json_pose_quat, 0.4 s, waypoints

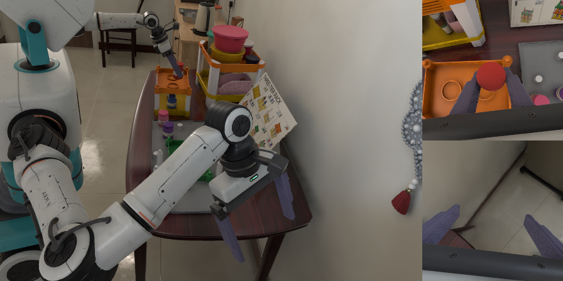R 427 -546 1109, 33 -26 -91, -94 -22 -27, 128. L 625 443 989, 49 -12 -87, -22 -97 1, 45. Base. Camera 94 -864 1626, 41 71 -58, 90 -42 12
{"right": {"position": [0.427, -0.546, 1.109], "rotation": [0.003, -0.752, 0.623, -0.216], "gripper": 0.128}, "left": {"position": [0.625, 0.443, 0.989], "rotation": [0.034, 0.960, -0.107, 0.257], "gripper": 0.045}, "base": [0.000, 0.000, 0.000]}

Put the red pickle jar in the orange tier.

{"left": {"position": [0.643, 0.555, 0.980], "rotation": [0.024, 0.962, -0.083, 0.259], "gripper": 0.034}}
